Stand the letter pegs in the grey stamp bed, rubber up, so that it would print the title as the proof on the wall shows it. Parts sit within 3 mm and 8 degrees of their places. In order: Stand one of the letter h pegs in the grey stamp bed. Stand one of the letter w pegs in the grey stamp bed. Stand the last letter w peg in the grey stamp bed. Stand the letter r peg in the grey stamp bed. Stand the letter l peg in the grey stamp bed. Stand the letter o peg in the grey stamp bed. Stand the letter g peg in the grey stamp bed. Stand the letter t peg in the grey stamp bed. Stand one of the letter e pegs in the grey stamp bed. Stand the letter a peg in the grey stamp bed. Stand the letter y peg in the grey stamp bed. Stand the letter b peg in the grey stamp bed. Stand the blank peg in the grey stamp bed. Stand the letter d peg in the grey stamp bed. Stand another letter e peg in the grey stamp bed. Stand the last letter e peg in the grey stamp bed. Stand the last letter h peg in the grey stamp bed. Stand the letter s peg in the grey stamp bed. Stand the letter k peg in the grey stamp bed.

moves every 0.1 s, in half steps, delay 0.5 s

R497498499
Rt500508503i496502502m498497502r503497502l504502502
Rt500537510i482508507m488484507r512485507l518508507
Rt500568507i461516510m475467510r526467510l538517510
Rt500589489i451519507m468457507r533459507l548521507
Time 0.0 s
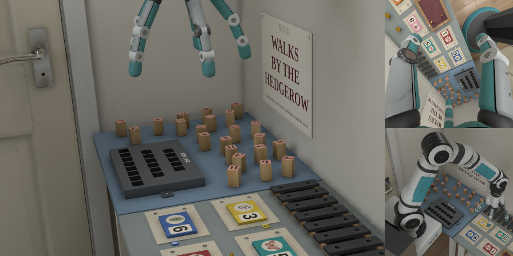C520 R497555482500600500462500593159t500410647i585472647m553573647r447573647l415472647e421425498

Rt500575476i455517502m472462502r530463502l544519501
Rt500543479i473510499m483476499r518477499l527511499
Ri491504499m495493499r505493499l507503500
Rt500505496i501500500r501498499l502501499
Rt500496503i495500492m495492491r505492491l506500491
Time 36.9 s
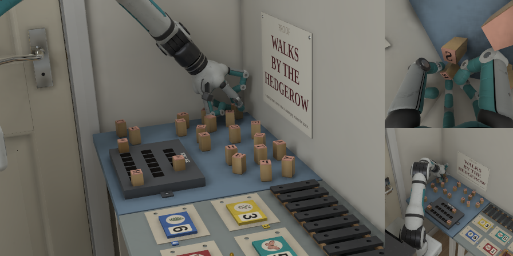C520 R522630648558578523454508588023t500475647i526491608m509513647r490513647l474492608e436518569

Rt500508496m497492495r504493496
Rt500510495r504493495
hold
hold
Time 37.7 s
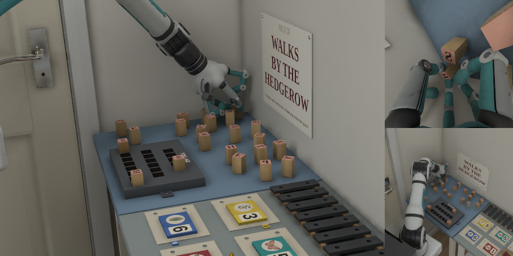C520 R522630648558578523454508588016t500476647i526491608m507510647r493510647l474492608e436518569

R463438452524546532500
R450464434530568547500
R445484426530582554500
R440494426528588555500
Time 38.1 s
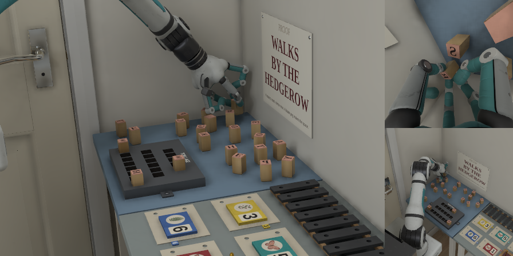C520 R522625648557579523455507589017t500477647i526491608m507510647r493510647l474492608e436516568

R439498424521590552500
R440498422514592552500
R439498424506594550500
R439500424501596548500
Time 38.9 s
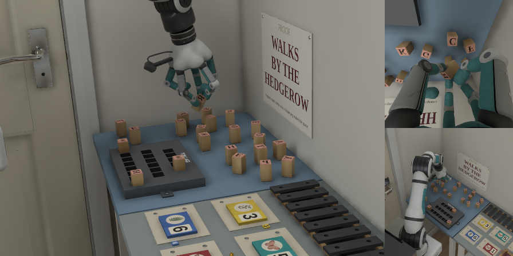C520 R499615620516598512565480573017t500477647i526491608m507510647r493510647l474492608e432495553

R441500423465594539500
R440502422460592538500
R441502423453590535500
R442502425449586532500
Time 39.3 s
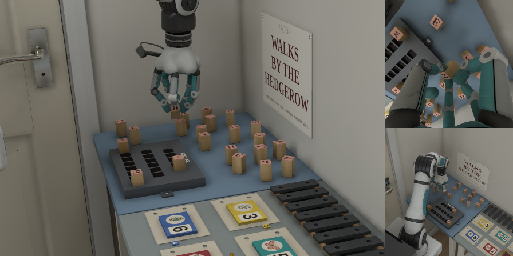C520 R486615605489599504599511509017t500477647i526491608m507510647r493510647l474492608e432491547

R446508432449574528500
R455512443453560523500
R472512463467538515500
R487508482485516506500
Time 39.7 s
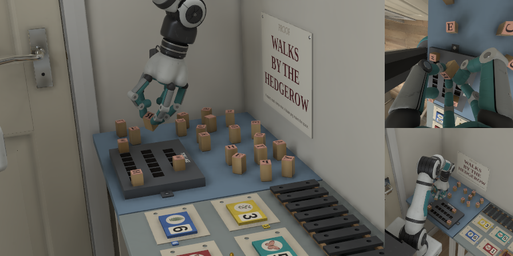C520 R472615588461592497573529439017t500477647i526491608m507510647r493510647l474492608e435490543

R494502494497504502500
hold
R499498498500500500500
hold
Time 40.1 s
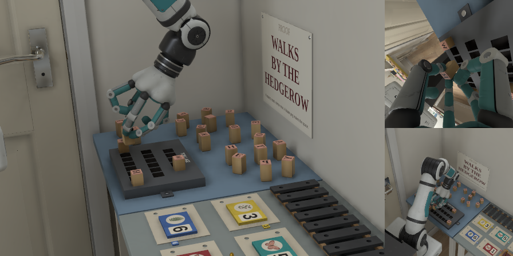C520 R461617575441580491527510404017t500477647i526491608m507510647r493510647l474492608e439492540

hold
R500504496502502499500
R500510496502504499500
R500518496502504499500
R501524497500504500500
R501526497
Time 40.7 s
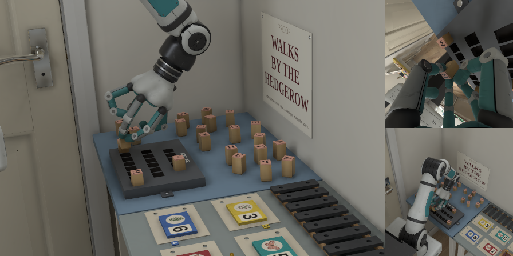C520 R460617574439579491523506403017t500477647i526491608m507510647r493510647l474492608e440493541

R499524498
R498520497502500499500
R499516498
R501514497
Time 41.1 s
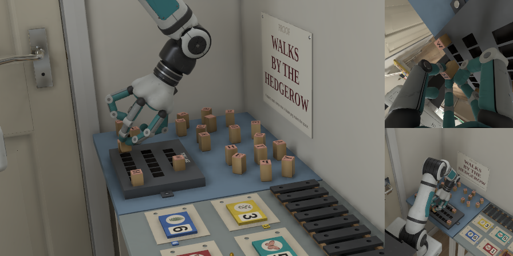C520 R460620574439579493521507403017t500477647i526491608m507510647r493510647l474492608e441494540

R501512497
R499506498
hold
hold
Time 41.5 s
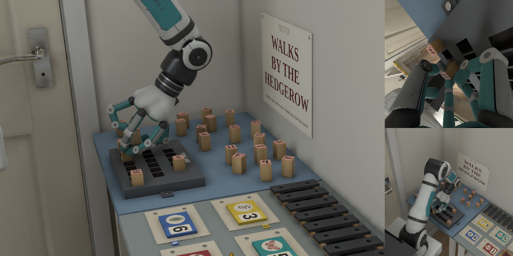C520 R460626574439579493520507402017t500477647i526491608m507510647r493510647l474492608e444497542

Rt500492500m503504500r496506500
Rt500487499m504506500
Rt500487498m504506500r495506500
Rt500495500r497504500
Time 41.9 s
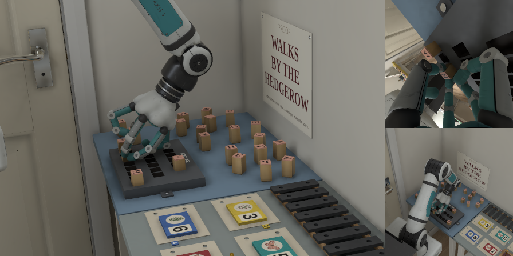C520 R460628574439579493520507402016t500477647i526491608m507510647r493510647l474492608e445499543

Rt500504501m501501500r499501500
Rt500507501m500499500r500499501
Rm499499500
Rt500503500r501499500
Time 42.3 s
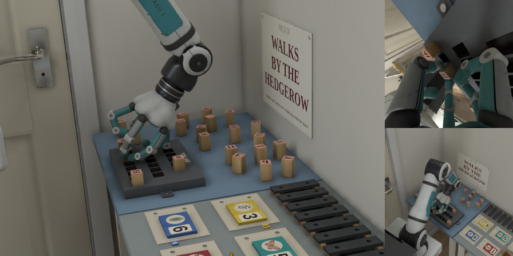C520 R460628574439579493520507402029t500467646i526491608m510514646r490514646l474492608e445499543

hold
hold
R498486497
R499472498
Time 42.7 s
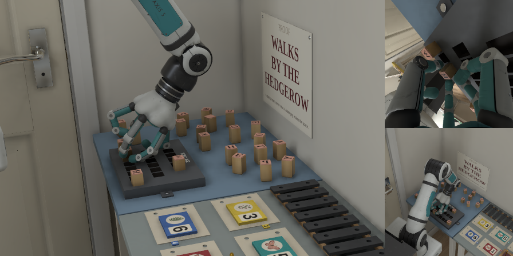C520 R460628574439579493520507402031t500469647i526491608m511515647r488516647l474492608e445499543

R499456498
R498450504504494500500
R494464525519480493500
R489486548534462487500
R485496574548442479500
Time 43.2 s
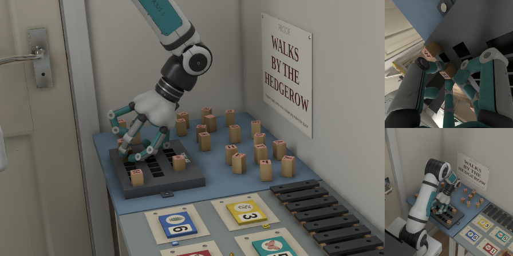C520 R460627574439579493520507402028t500471647i526491608m511515647r489515647l474492608e444498542

R482496592558426473500
R479496598558418468500
R479496598554414466500
R480496600549412462500
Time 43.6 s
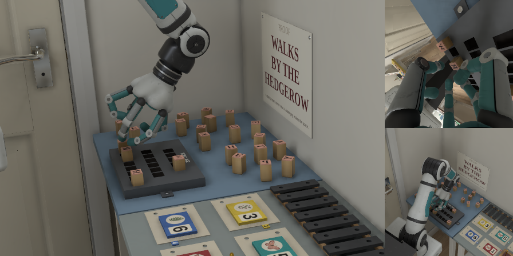C520 R460619576442581495527513405028t500471647i526491608m511515647r489515647l474492608e439493541

R481498597544412460500
R480498593536416458500
R484502584528424460500
R487512556519446473500
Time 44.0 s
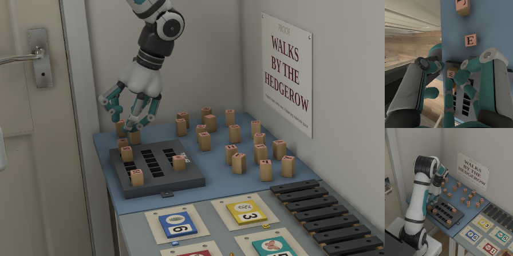C520 R456619596459591502574534442028t500471647i526491608m511515647r489515647l474492608e430488545

R493520527510472485500
R498516508506490494500
R500510500502498499500
R499504498500500500500
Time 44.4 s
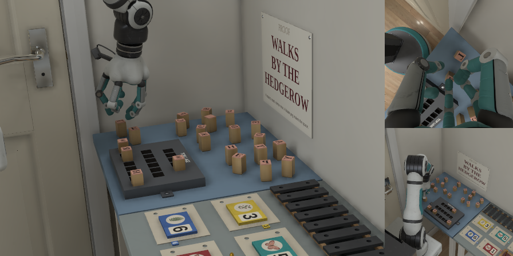C520 R453619618483598514598516511028t500471647i526491608m511515647r489515647l474492608e421486550

R499500498
hold
hold
R498506497
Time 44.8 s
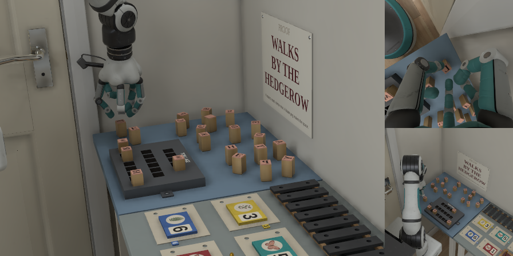C520 R452622627492598519592500538028t500471647i526491608m511515647r489515647l474492608e418488554

R498516497
R498524497
R499524498
R499522498
R499514498502498499500
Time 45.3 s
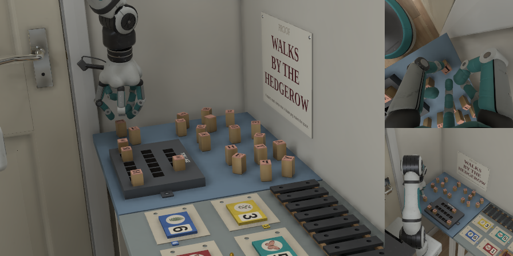C520 R452623627492598519592500538028t500471647i526491608m511515647r489515647l474492608e419489555

R498506497
hold
hold
hold
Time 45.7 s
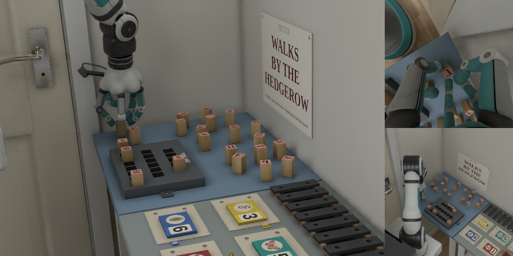C520 R452628627492598519592500538028t500471647i526491608m511515647r489515647l474492608e420491557

Rt500506500m496495500r504494500
hold
Rm497496500r503496500
Rt500503500r501498499
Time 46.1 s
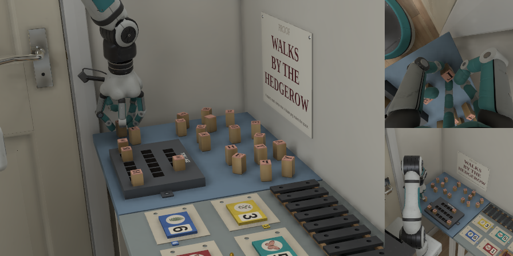C520 R452631627492598520592500539028t500471647i526491608m511515647r489515647l474492608e421492558

Rt500504499m498496499r502496499
Rt500506498m498495498r503495498
Rt500507497m497493497r503494497
Rt500508496m497493496r503493496
Rt500509495m497492496
Rt500510495m497492495r503493495
hold
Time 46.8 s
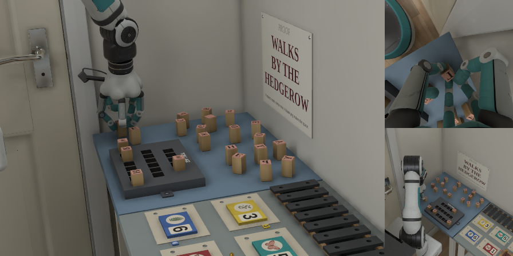C520 R452630627492598520592500539018t500476647i526491608m508511648r492511647l474492608e421492558

hold
R499484498
R499468498
R499446498
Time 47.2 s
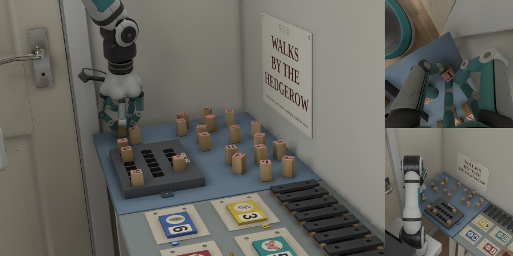C520 R452631627492598519592500539017t500477647i526491608m507510647r493510647l474492608e421492558

R501430495
R505442485
R513464474
R522484462499490498500
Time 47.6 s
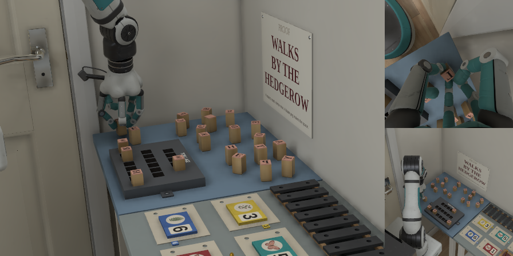C520 R452629627492598520592500539016t500477647i526491608m507510647r493510646l474492608e420491557

R528494449499474494500
R529498443496446489500
R529496443495420484500
R529498443493408483500
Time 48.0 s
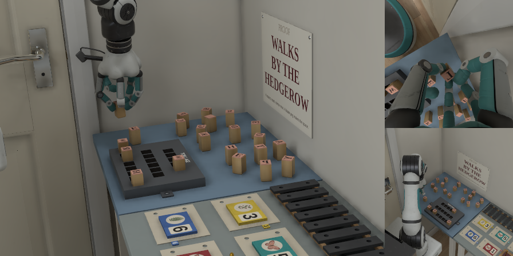C520 R452617625492598520592500539016t500477647i526491608m507510647r493510646l474492608e417485551

R529498443491402484500
R530498445492398486500
R530498445490398487500
R529498443489398490500
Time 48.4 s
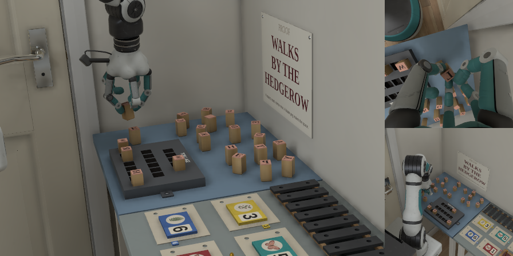C520 R459615614493599516576495565016t500477647i526491608m507510647r493510646l474492608e418483546

R529498443488398495500
R530498445486398496500
R530498445487398498500
R529498443487398501500
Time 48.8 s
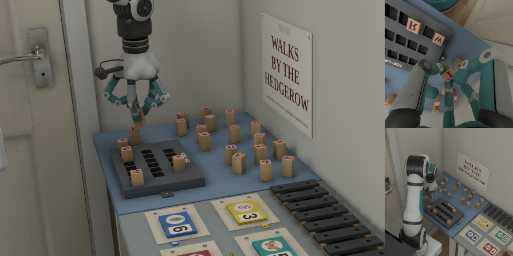C520 R465616604495600507521494598016t500477647i526491608m507510647r493510646l474492608e420482543

R529498443484398505500
R529500443483400507500
R529502446484404509500
R522506455487420510500
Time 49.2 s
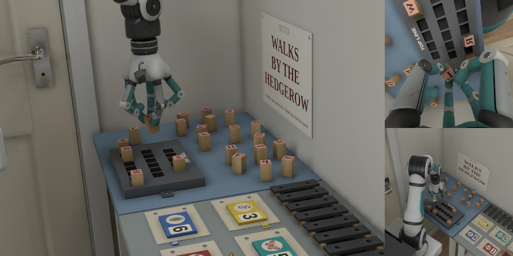C520 R473616590500600495438504578016t500477647i526491608m507510647r493510646l474492608e422481541

R516508468489440509500
R508508482493466504500
R502506492
hold
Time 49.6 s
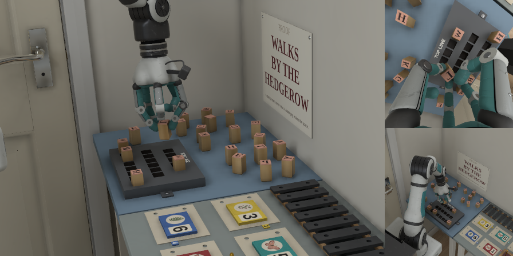C520 R479616577503599485401505513016t500477647i526491608m507510647r493510646l474492608e424481539

hold
hold
R500504500499500498500
R500512500498498497500
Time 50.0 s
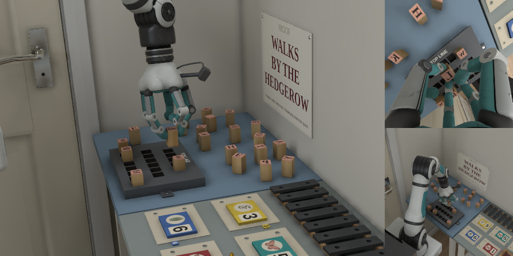C520 R483618572504598480403499475016t500477647i526491608m507510647r493510646l474492608e426483538

R497520499500498496500
R497524499500500496500
R499524498
R499524498
R499520498
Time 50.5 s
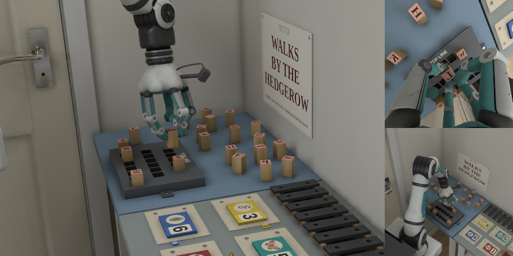C520 R483619572505598479403500476016t500477647i526491608m507510647r493510646l474492608e426483539

R499516498
R499514498
R499512498
hold
